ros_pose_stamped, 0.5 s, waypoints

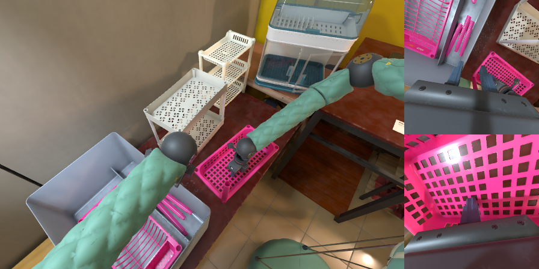R 612 74 15, -4 24 -97, 20 -95 -24, 0. L 613 331 311, 14 6 -99, 56 -83 3, 38. Base. Camera 350 377 904, 51 -27 -82, -51 -86 -3
right_pose: {position: {x: 0.6124, y: 0.0738, z: 0.0149}, orientation: {x: -0.987, y: -0.103, z: 0.010, w: 0.122}}
right_gripper: {position: 0.0000}
left_pose: {position: {x: 0.6127, y: 0.3308, z: 0.3114}, orientation: {x: -0.952, y: -0.295, z: -0.078, w: 0.007}}
left_gripper: {position: 0.0383}
base: {forward: 0.0000, left: 0.0000, turn_left: 0.000}

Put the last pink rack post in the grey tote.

right_pose: {position: {x: 0.6122, y: 0.0737, z: 0.0011}, orientation: {x: -0.988, y: -0.098, z: 0.012, w: 0.123}}
left_pose: {position: {x: 0.5434, y: 0.2323, z: 0.3214}, orientation: {x: -0.925, y: -0.361, z: -0.113, w: 0.041}}
base: {forward: 0.0002, left: 0.0001, turn_left: 0.000}
